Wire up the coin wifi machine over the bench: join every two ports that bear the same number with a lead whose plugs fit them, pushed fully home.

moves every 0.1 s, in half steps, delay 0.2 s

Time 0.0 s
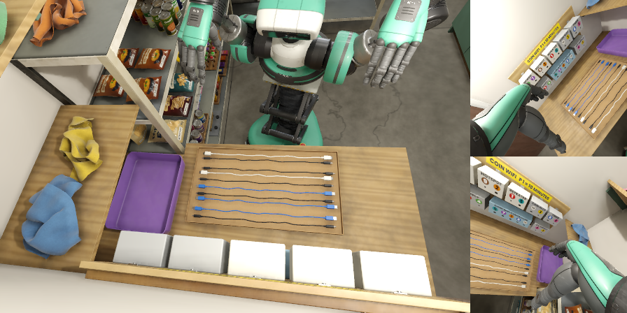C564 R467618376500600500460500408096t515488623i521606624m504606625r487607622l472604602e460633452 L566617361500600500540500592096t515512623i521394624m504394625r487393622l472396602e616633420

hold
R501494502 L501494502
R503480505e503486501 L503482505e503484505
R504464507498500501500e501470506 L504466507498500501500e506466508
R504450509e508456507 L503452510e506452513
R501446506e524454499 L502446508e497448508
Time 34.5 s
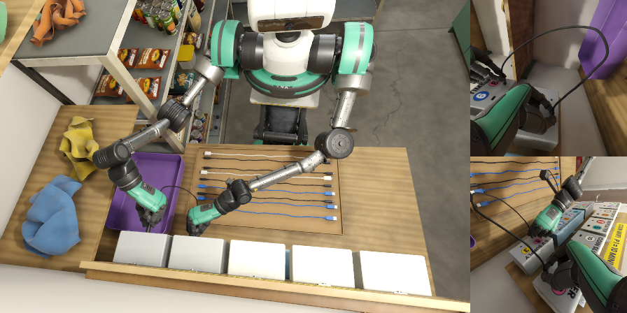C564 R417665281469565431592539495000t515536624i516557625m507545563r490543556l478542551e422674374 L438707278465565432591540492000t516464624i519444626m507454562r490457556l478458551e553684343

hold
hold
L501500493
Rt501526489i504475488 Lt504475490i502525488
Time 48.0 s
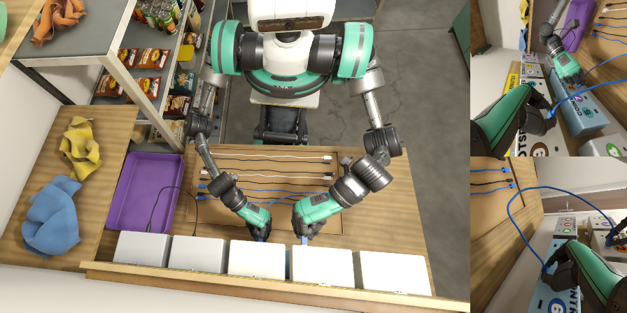C564 R492704275500571429600494493002t516535624i516560625m507545563r490543556l478542551e435700378 L521666272488575436599506489004t516466624i516441625m506455562r490457556l478458551e591686342

Lt501483494i503517493
Rt502520493i504479491 Lt501480493i503520492
R496502488t503530486i506469484 L500502491t503469486i505529485m500500501
R496504484t504532484i507467482 L499504485t504467484i507531483
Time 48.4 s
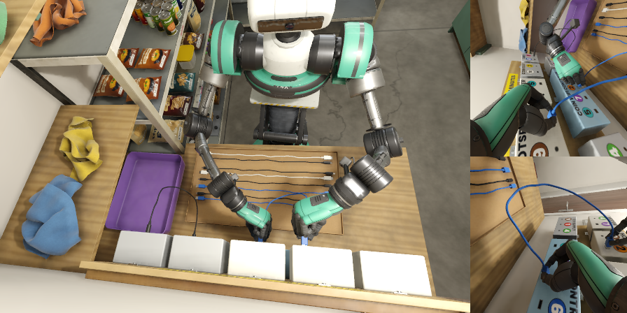C564 R492704275500571429600494493002t516535624i516560625m507545563r490543556l478542551e435700378 L521666272488575435599506489003t516466624i517442625m506455562r490457556l478458551e591686342

R496504482t504533484i507467482 L499504480t504466483i507533482
R495504480 L501504479
R495504476 L501506475t503467484
R493506472 L499508471
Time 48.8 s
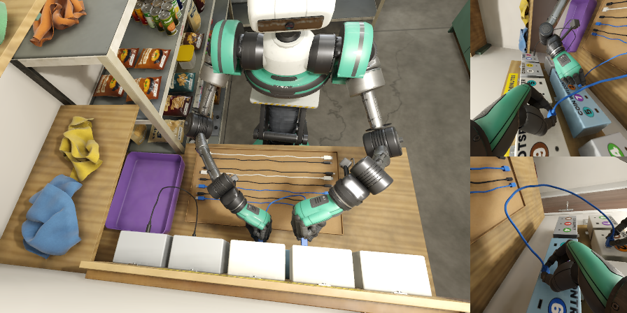C564 R492704274500571429600494494001t516536624i516559625m507545563r490543556l478542551e436699377 L521666271488575436599506489002t516465623i516442625m506455563r490457556l478458551e590686341

L500510473
hold
hold
R493506477 L501508479
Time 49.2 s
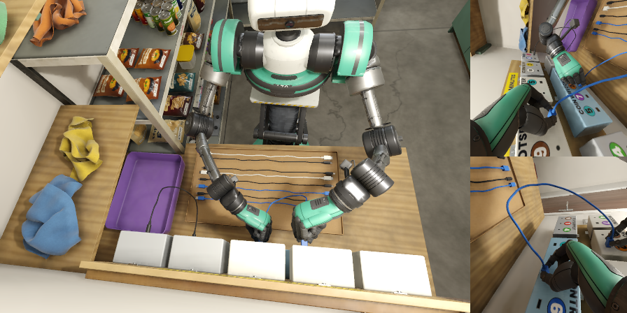C564 R492704273500571429600494494001t517536624i516559625m507545563r490543556l478542551e437699376 L521666270488575435599506489002t517465624i516442625m506455563r490457556l478458551e589685341

hold
R495504485
R497502495
R500500500
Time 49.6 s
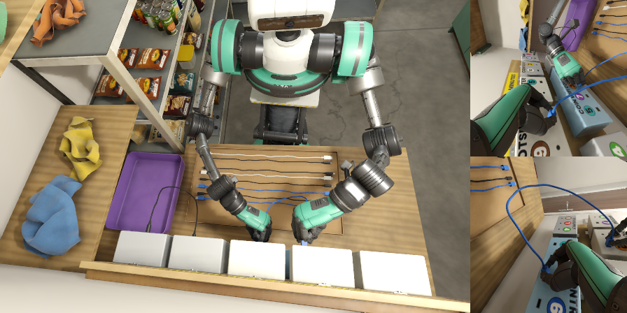C564 R492704272500571429600494494001t517536624i516559625m507545563r490543556l478542551e437699376 L521666270488575435599506489002t517465624i516442625m506455563r490457556l478458551e589685341

R501498502t503529487i506471486
R501498502t501513496i502487496
R503500501t501500500i500501500
Rt501499500
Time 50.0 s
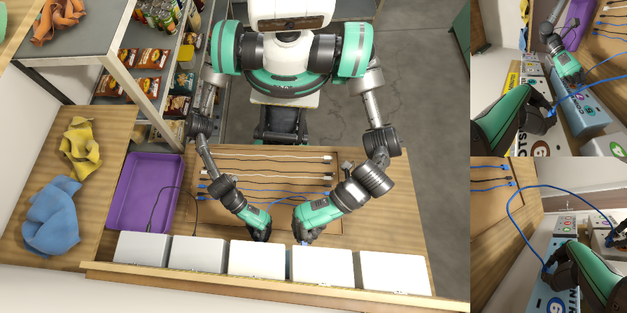C564 R492704273499570429600494493001t515536624i516559625m507545563r490543556l478542551e436699377 L521666269488576436599506488001t517465624i516442625m506455563r490457556l478458551e590685341

R502500499t501499499i500501499
Rt501499499i500502499
Rt501497500i500504500
Rt501497500
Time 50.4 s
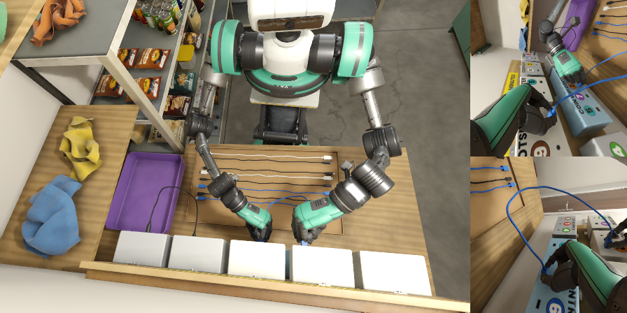C564 R492703274499570429600494493005t516533624i516561625m507545563r490543556l478542551e436699377 L521666269488576436599506488002t517465624i516442625m506455563r490457556l478458551e590685341

Rt500497500i499501500m500500501
Rt499497500m500499505r500499502l500499504
R499504494m500497505r500498506l500499503
R500504500499500503500i500500501m500499507r500498505l501498506
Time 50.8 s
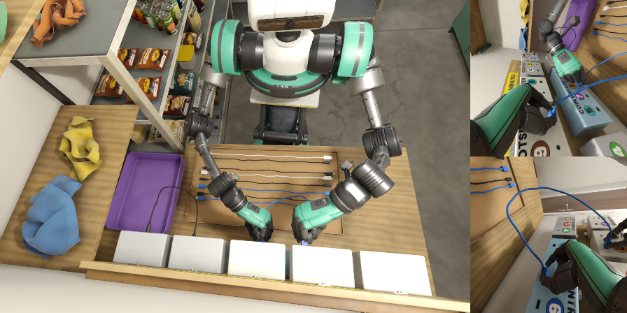C564 R492703274499570429600494493010t517530624i515565625m507545563r490543556l478542551e436699377 L521666269488575436599506488002t517465624i516442625m506455563r490457556l478458551e590685341

R500506509498502505500m500500504r500497504l501499504
R501506515497502508500m500500503r500498503l500500503
R501506515497502508500m500500502r500499503l500500502
R501506506498502505500i500500499m500500502
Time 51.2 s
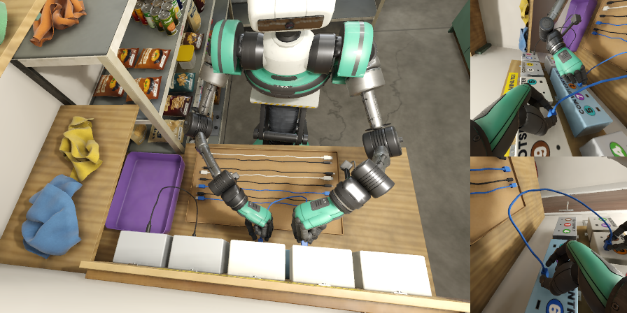C564 R492703276498570428600496493011t516528624i515565626m507543570r490540561l479539557e435700378 L521666269488575436599506488002t517465624i516442625m506455563r490457556l478458551e590685341

Rm500500502
R499504494m500500502r500501501l501500501
Rr500501501
Rm499501502r500501501
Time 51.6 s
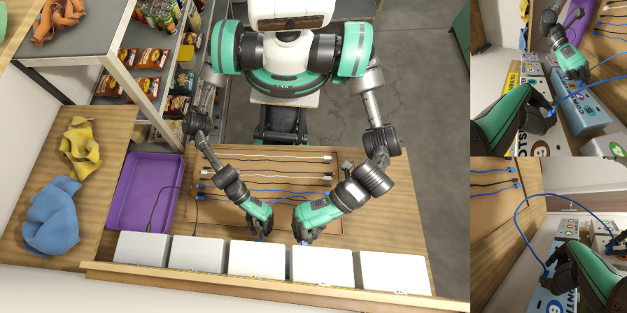C564 R492704279494568427600500491011t516528624i515565625m507543572r490539564l478539559e433701380 L521666269488575436599506488002t517465624i516442625m506455563r490457556l478458551e590685341

Rr500500501
Rr500500501
hold
hold
R499506489
R498508487
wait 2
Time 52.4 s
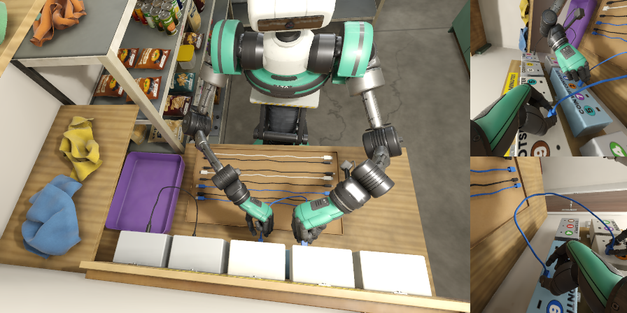C564 R492704278494568427600500491011t516528624i515565625m506543574r490540566l479540559e433701380 L521666269488575436599506488002t517465624i516442625m506455563r490457556l478458551e590685341

R502506490i500501500
R504508489t499503500i500497500
R503506487
R501504488t500503500
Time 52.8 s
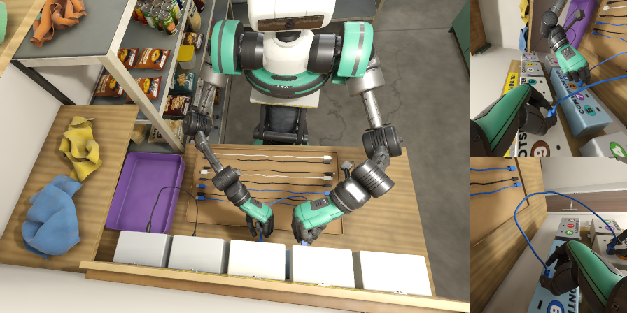C564 R493705277494568427600500491012t516528624i515566625m506543574r490540566l479540559e434701379 L521666269488575436599506488002t517465624i516442625m506455563r490457556l478458551e590685341

R498502487t500503500i500496500
R498504487
Rt500503500i500496500
Rt500499500i500499500
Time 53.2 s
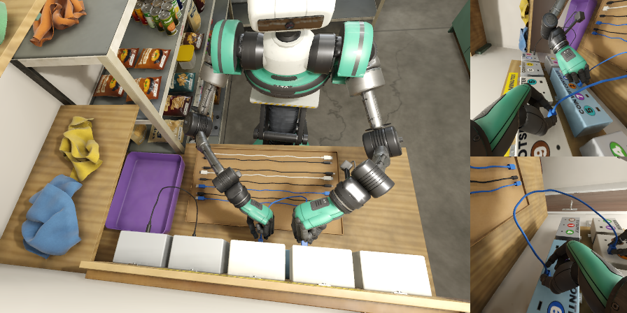C564 R493705276494568427600500492006t515532624i516562625m506544574r490540566l479540559e435700379 L521666269488575436599506488002t517465624i516442625m506455563r490457556l478458551e590685341

Rt500504499i500496499m500500499r500500499l500500499
Rt500500501i500499500m501500500r500501500l500499500
Rt500503501i501497501
Rt500502501i500498501r500500501
Rt500505500i501495500
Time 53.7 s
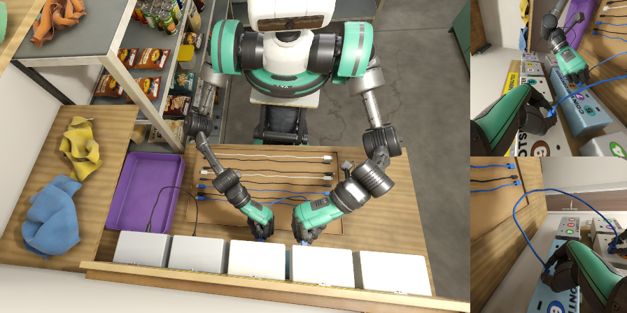C564 R493705276494568427600500492001t515534624i516558625m506544574r490540566l479539559e435700378 L521666269488575436599506488002t517465624i516442625m506455563r490457556l478458551e590685341

Rt500500499i501494499m499500500
Rt500506498i501494498m499500499r500500499
Rt500509497i501491497m500500497r500500497l500501498
Rt500511497i501492496l501500497
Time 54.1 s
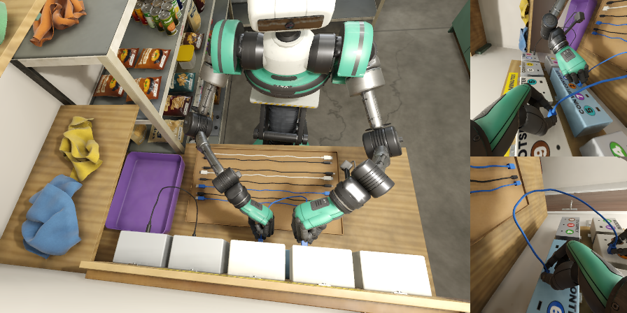C564 R493705276494568427600500492000t515535625i517555626m506544574r490540566l479539560e435700378 L521666269488575436599506488002t517465624i516442625m506455563r490457556l478458551e590685341

R498504492t500509497i501492497m500500497r500500497
R497506490m500500497r500500497l501501497
R497506486m500500497r500500497l501500497
R496506479t501510497i502490497m500500497r500500497
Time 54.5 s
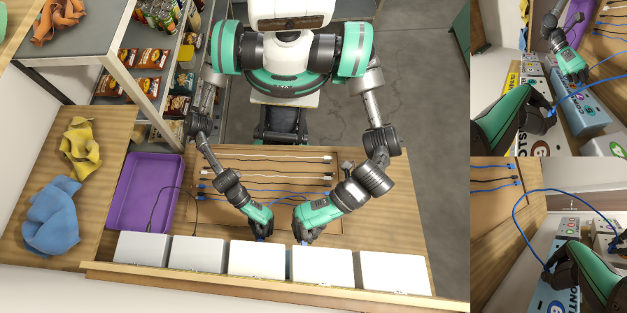C564 R493705276494568427600500491000t515537624i516554625m506544571r490540563l479539557e435700379 L521666269488575436599506488002t517465624i516442625m506455563r490457556l478458551e590685341

R493504472t501512496i502489496m500500497r500500497l500500498
R490504467t501514496i502487495m500500497l500500498
Rt500516495i502486494m500500497r499501498l500501498
R489506470t500518493i502484493m500500497r499501498
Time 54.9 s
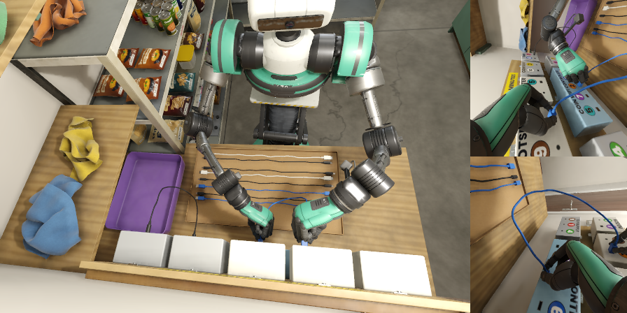C564 R493705275495569427600499492000t517537624i518553625m506544567r491540559l479539554e435700378 L521666270488575435599506489002t517465624i516442625m506455563r490457556l478458551e589685341

R490508471t500519493l500501499
Ri500483492m500501498r500501499l500501499
Ri499483492 Lt502474489i505526488
R496508482t497510496i497489495m500500502r500500501l500500501 L500506487t500491497i501509497
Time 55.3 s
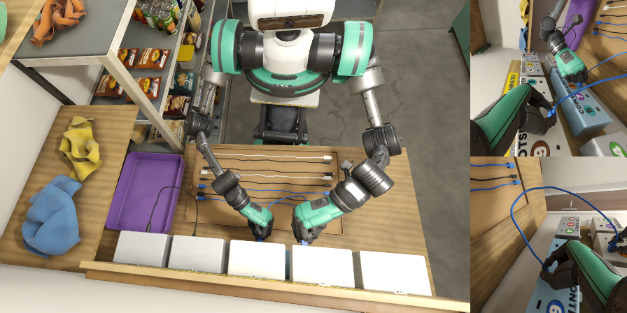C564 R493704275495568427600499492000t520538624i521553625m506544564r490541557l479540552e436699377 L521666270488575435599506489002t517465624i516442625m506455563r490457556l478458551e589685341

R499506489t495496500i494503499m500499507r500500504l500499503 L501502493t500501500i500499500
R502502490498500501500t496487501i495513500r500499508l501498507 L500500496t500501500i500499500
R501500493t497486501i497516500m500500506l500499506 L500500500t500501500i500498500
R499498494t497485501i497519501m500500506 L501500502t500502500i500498500
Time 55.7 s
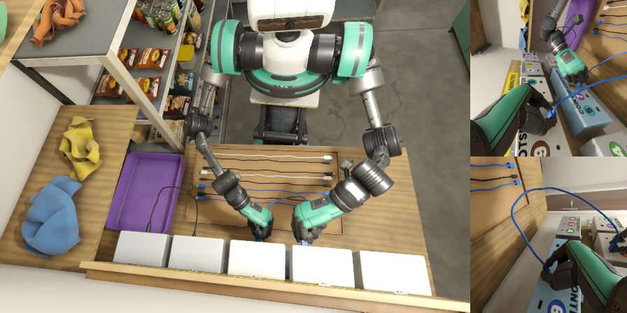C564 R492705275494569428600500492000t518538623i518554624m506544567r490541559l478540553e435700378 L521666270488575435599506489004t517466624i516440625m506455563r490457556l478458551e590685341

R500500500t498492500i497512500m500500502r500500502l500500502 L502500504t500505500i500495500m500501502r500501501l500501501
R500496504t500499500i499502500m500500502 L501496506t499508500i500492500m500500502r500501502l500500503
R497490508i500497500m500500501 L500490509t498506500i499494500m500501504r500502506l500501503
R489484514 L503484514i499497500m500503505r500501504l501503504
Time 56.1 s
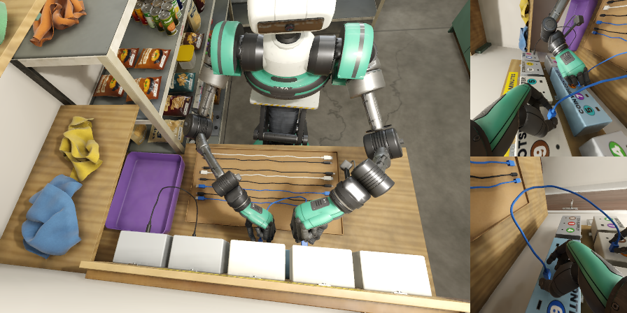C564 R493705274494568427600500492020t515523624i515572625m506543573r490540565l478539559e435700378 L521666270488576436599506489009t517470624i516436625m506455564r490457556l478459552e590686341

R478482524500504500500t500501500 L511482522501498502500m500501508r500501507l501502505
R469484536499512498500 L524478535499492503500r500501505l500500503
R462486545496522497500 L536478545496486504500r500501503l500499503
R468496543496530496500 L541488542492482506500r500500502l500500502
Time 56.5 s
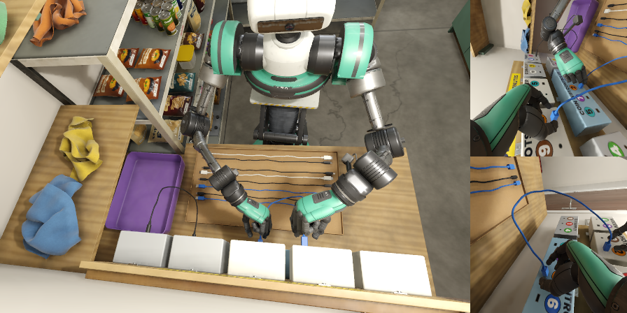C564 R489702278492568427599500489017t515525624i515569625m507543574r490540566l479539559e432700380 L523663273488575435599507490015t515475624i515431625m507457571r490459563l479461557e591685341

R475508535496536496500 L542504535493480508500m500500501r500500501e534534528
R480520528496538496500 L542520526495476507500
R480528528496538496500 L541536520496474504500
R472532534496536496500 L540554518496470504500
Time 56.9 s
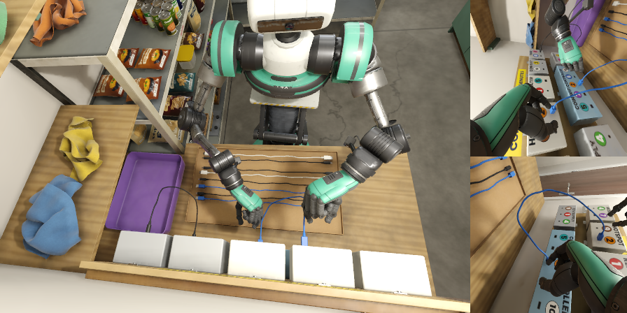C564 R482702286478566428594496467016t515525624i515569625m507543574r490540566l479539559e427704388 L532661282494571430599512503016t515475624i515431625m507456574r490460566l478461559e599691346

R464536545496536496500 L538568519497468504500
R457540553496536497500 L536582522498466501500
R454542556497534499500 L531592522499466498500
R451542558499532498500 L525598523501466497500e518548567
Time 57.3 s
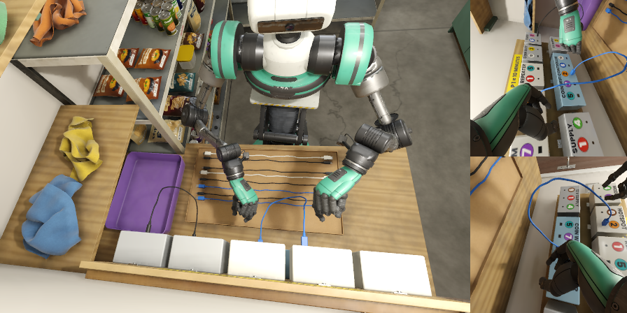C564 R475709295462565434582491444016t515525624i515569625m507543574r490540566l479539559e427711398 L541674286507569428596515525016t515475624i515431625m507457574r490460566l478461559e607700356

R449542559501530497500t500502500 L523600524504466498500t500499501i500503500e508546565
R447542560502530499500t500505500i500493501 L519600529505464497500t500496501i500505500
R450542561502530499500i500492501 L519598533506464495500t500496500i500505500
R452540560502530499500t500505500i500496500 L517592539504464496500t500494500i500506500
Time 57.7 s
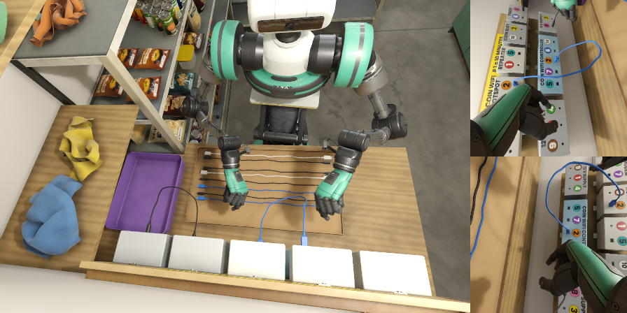C564 R464718307450566444567489427016t515526624i515569625m507543574r490540566l479539559e425716413 L547695291525570433587514548015t515475624i515433626m507457574r490460566l478461559e612710370

R455540558504530500500t500504500i500497499 L514586542504462496500t500496499i500504499
R456540555504532500500t500502500i501495499 L512578547506462495500t501485495i502514495m500500498r500500498l501500498
R457538553504532500500t501506498i502490498m500500498r500500498l500500499 L512574552506462495500t500499500i500501500m499500500r499500500l501500500
R460536551504532500500t500502500i500499500m499500500r500500501l501500500 L512568556504464496500t501490497i502510497m500500499r500500499l501500499
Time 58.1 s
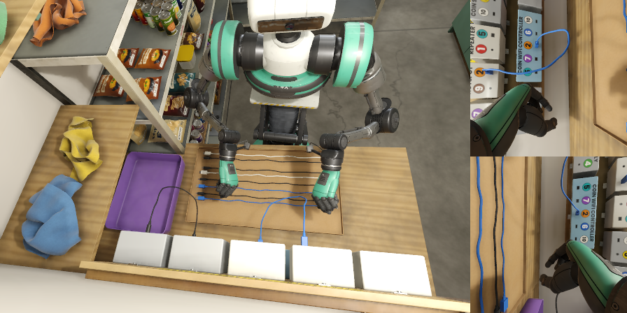C564 R453727320440567457550490414006t515531624i515562625m506543574r490540566l479539559e424718427 L551714300544571445571510570005t515468624i516439625m507457574r490460566l478461559e611718382

R462534550506534499500i499503501r500500501 L511562559504464496500t502482493i503518492m500500497r500500497l500499498
R462532550506534499500t499498501m500500501r500500501l500500501 L511558564506462495500t500501501i500499501m500500501r500500501l500500501
R464532549507532501500 L511556568506462495500t499508503i498490503
R464530549507532501500 L510552571504462496500r500500502l500500502
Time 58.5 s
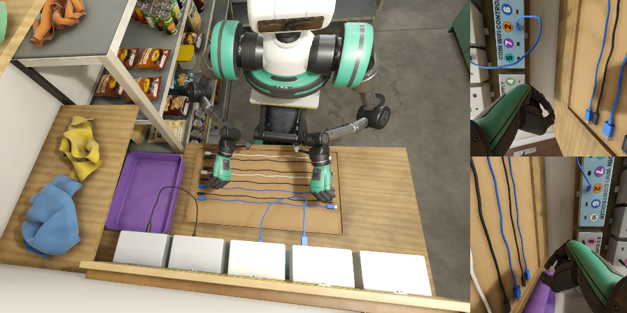C564 R444734332432569475528492404003t515534624i516559625m506544574r490540566l479539559e427719437 L554728313558572462550505586000t516459621i520449622m506456571r490460564l479460557e607723392

R463530547506532499500 L513550572503462496500i497495501l500500501
R465530546506532499500 L513550572504464498500i499499500e468516561
R468532543506528499500 L512548565504468498500e459516579
R476530532506520499500 L509542549504476498500e459512574
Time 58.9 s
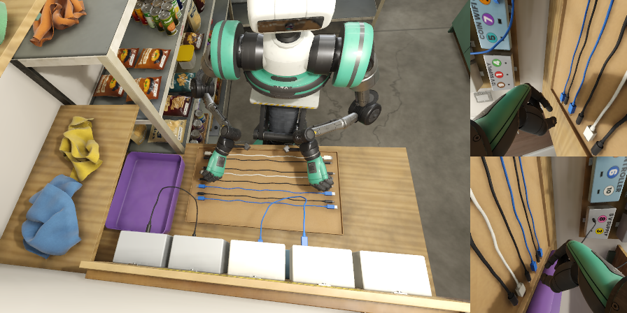C564 R436741343429570494505496400004t515533624i516560626m506544574r490540566l478539560e430720443 L557739329568571481525502597004t515467624i516440625m506457574r490460566l478461560e602727401

R484526521504512500500 L507534532502484499500e468506556
R494516510503506501500 L504522516e482502531
hold
hold
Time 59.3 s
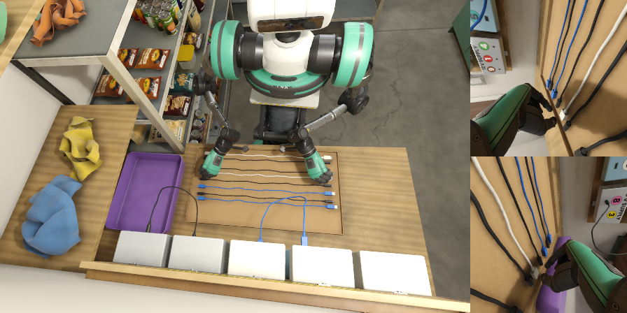C564 R432747349430571506492500400004t515533624i516560626m506544574r490540566l478539560e432721447 L559747339570571494509500600004t515467625i516440625m506457574r490460566l478461560e594729415

hold
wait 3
R500498500
R500496504
R501496506
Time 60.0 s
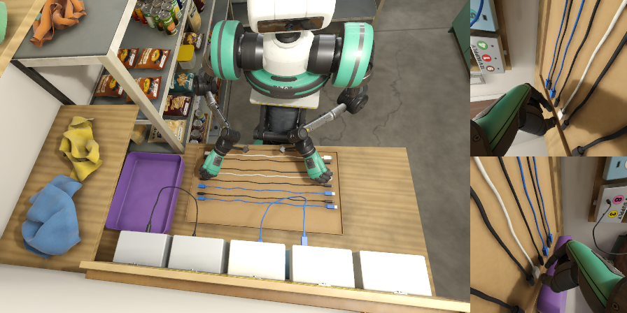C564 R432748349429571506491500400004t515533624i516560626m506544574r490540566l478539560e433721447 L559748339570571494509500600004t515467625i516440625m506457574r490460566l478461560e593729417

hold
hold
hold
R517502498500502500500 L489504501e482502509
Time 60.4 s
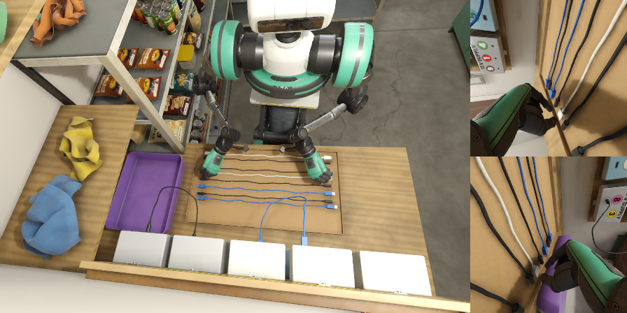C564 R432747350429571506491500400004t515533624i516560626m506544574r490540566l478539560e432720448 L559748339570571493509500600004t515467625i516440625m506457574r490460566l478461560e593729417

R532506497 L478508504500502500500e474504511
R532512497 L478512504
R521516498 L486516503
R511516499 L494516501
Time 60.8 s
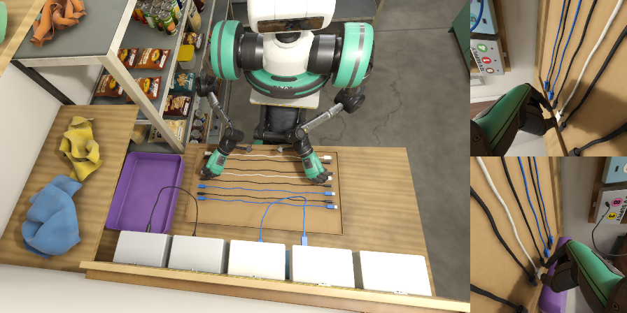C564 R436748350430571507490500400004t515533624i516560626m506544574r490540566l478539560e435722447 L556749340570571493510500600004t515467625i516440625m506457574r490460566l478461560e591730418

R503518501 L498516501
R500514500 L500514500
R500510500 L500512500
R501506502 L501506502
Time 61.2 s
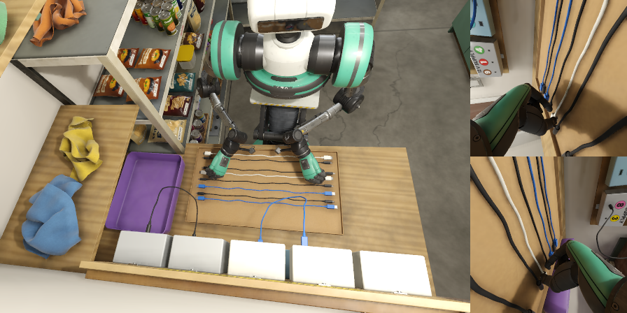C564 R438752350429571507490500400004t515533624i516560626m506544574r490540566l478539560e436723446 L554752340570571493510500599004t515467625i516440625m506457574r490460566l478461560e590730419

R500504504t500498500i500503500 L500502504t500503500i499497500
R499500507t500494500i499507500 L501500506t500507500i499492500
R500498509t500494500 L502500508
R501498511 L500500509
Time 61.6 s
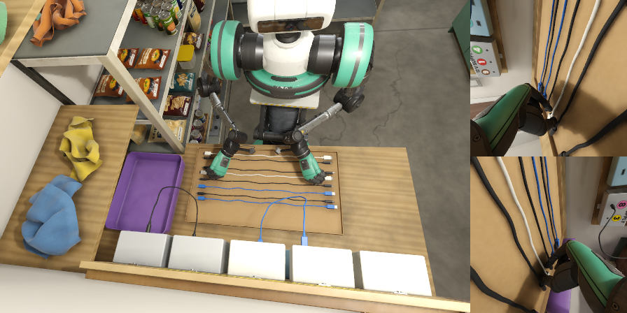C564 R438753350429571507490500400006t515532624i516561626m506544574r490540566l478539560e437723447 L554754341570571493510500599006t515468625i516439625m506456574r490460566l478461560e590730419

R502500508i500502500 L500500509
R500500504
Rt500501500i500499500 Lt500498500i500502500
R499498494 L498498492t500495499l500500499
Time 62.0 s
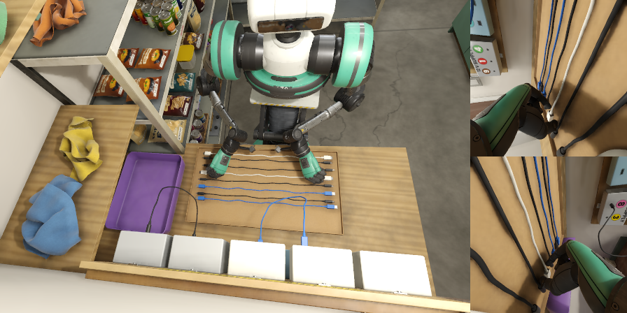C564 R438753352429571507490500400013t515527624i515567626m506544574r490540566l478539560e436722449 L555754342570571493510500599014t515474625i515432625m506456574r490460566l478461560e591729420

R500498487 L500498487t501489497i501508498m500500498r500500498l501500498
L499498489t500498500i500501500m500499500r500499500l501500500
L500500496t501494499i501507499m500500499r500500499l500500499
Lt499506501i499497501m500500501r500500501l500500501
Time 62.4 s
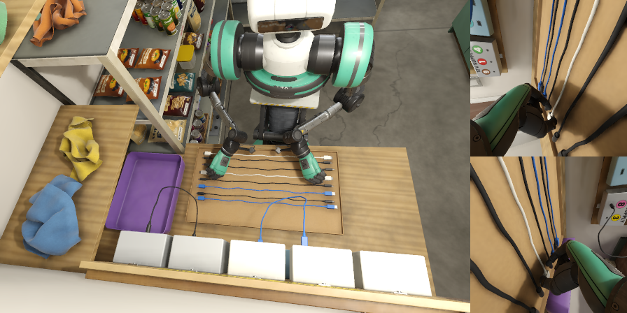C564 R438753350430571507490500400012t515528624i515566626m506544574r490540566l478539560e436723448 L555754341570571493510500599005t516467623i516437624m506457573r490460565l479461559e590730420

hold
Li499496501
Lt500502501
R497500499
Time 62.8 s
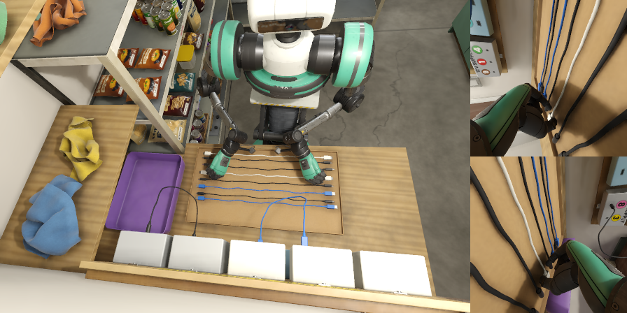C564 R438753350430571507490500400012t515528624i515566626m506544574r490540566l478539560e437723447 L554754341570571493510500599010t515471624i515436625m506456574r490460566l479461559e590730419

R489500501 L506498499
R479500504 L513498500
R475498503 L518500500
R475500503 L518500500
R481500503 L511500499
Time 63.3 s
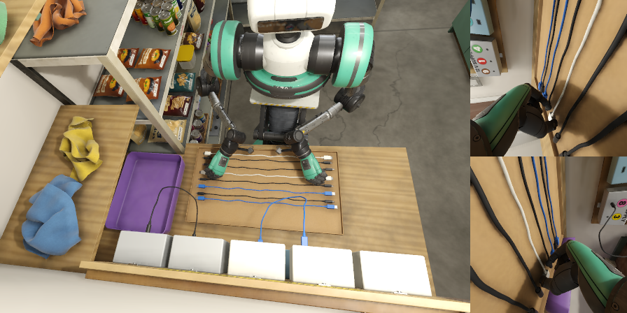C564 R436753351429571507490500400012t515528624i515566626m506544574r490540566l478539560e435722448 L556753340570571493510500599011t515472625i515435625m506456574r490460566l479461559e591729420

R490500503 L506500499
L503500501
Rt500503500i500496500 Lt500496500i500503500
R501502502t500505500i500494500 L501502502t500494500i500505500
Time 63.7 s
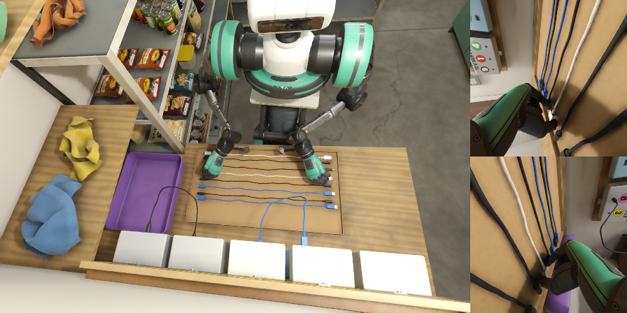C564 R432753351430571507490500400012t515528624i515566626m506544574r490540566l478539560e433720450 L558754340570571493510500599011t515472625i515435625m506456574r490460566l479461559e593729420

Ri501494500 Lt500494500i500505500
R500502500t500505500i501494500 L500502500t500494500i501506500
R500502500t500501499i500497499 L500502500t501496499i501505499
Rt501508498i502490497m500500499r500500499l500500499 Lt502488496i502512496m500500498r500500498l500500498
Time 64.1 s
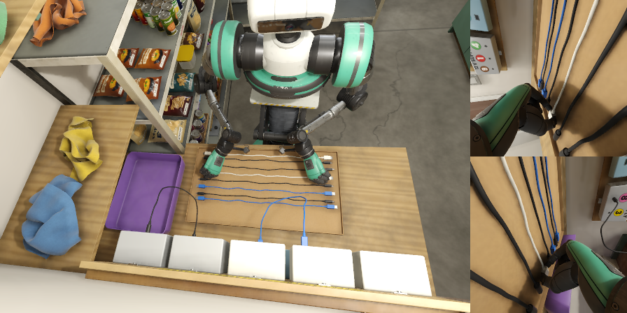C564 R432753351429571507490500400006t515531625i515562626m506544574r490540566l478539560e433720450 L559754341570571493510500599006t515468625i515438626m506456574r490460566l479461559e593729421

Rt502516495i503483494m500500497r500500497l501500497 Lt502481493i503519493m500500497r500500497
Rt502520493i504479492 Lt503480492i504520492m500500497l501500497
Rm500500497r500500497l501501497 L500502500t503479492i504521492m500500497r500500497
Rt502518494i503481493m500500497r500500497l501501497 L500500500t502482494i503519493m500500497r500500497l501499498
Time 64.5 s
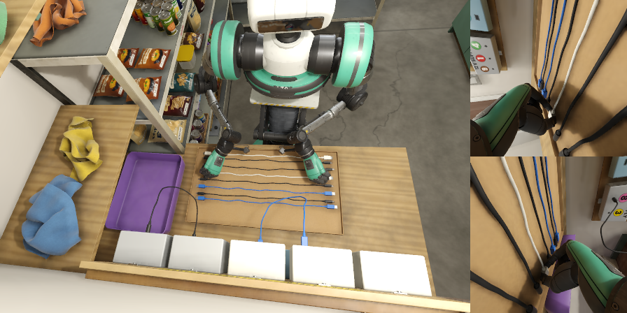C564 R432753351429570507490500400004t515533624i516560626m506544573r490540565l479539559e433720450 L559754340570571493510500599003t515466625i515439626m506456572r490460564l479461558e593729421

R500490500t501514496i501484494m500500497r500500497 L498492501502502499500t502485495i501516494m500500497l501500498
R500476496t501511497i501486495m500500497r500500497l500500498 L498476496t502488496i501513495m500500497r500500497l500500498
R496452479t501508498i501490497m500500497r500500497l500500498 L499452480t502491497i502510497m500500497l500500498
R497442462t501505499i501494498m500500497 L497442462t501494499i501506499m500500497r500499497l500500498
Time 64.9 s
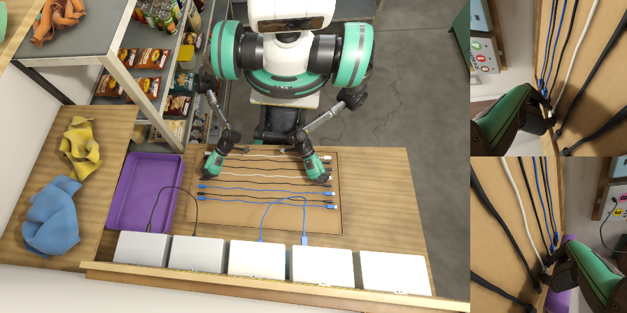C564 R432752351429571507490500400004t515533624i516560626m506544569r490540561l479540555e433720450 L559753341570571493510500599003t515466624i515440626m506456569r490460561l479460555e593729420

R495458445t501504499i501495499r499501499l500501499 L493460445t501495499i501505499r500499499l500499499
R492486439m500501500r499502500l500501500 L491488437m500500501r499498500l500499500
R493510441m500500501r500502501l500500501 L493510441r499499501l500499501e483504457
R497520453m500500502 L497520453r500499501l500500501
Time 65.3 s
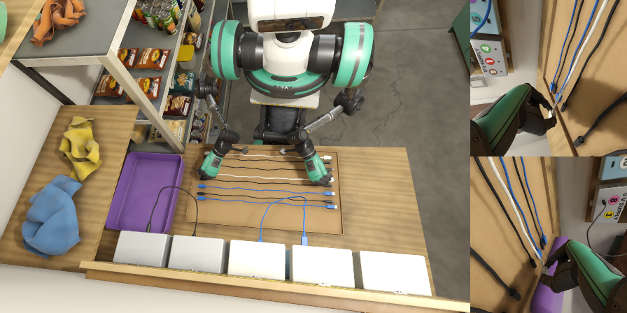C564 R431743344430571507490500400005t515532625i516560626m507544566r490540559l479540553e434723441 L558744333571570492511500599005t515467625i516439626m506456565r491459558l479460553e589731414

R498514474 L500514473
R498504492
R500500500
hold
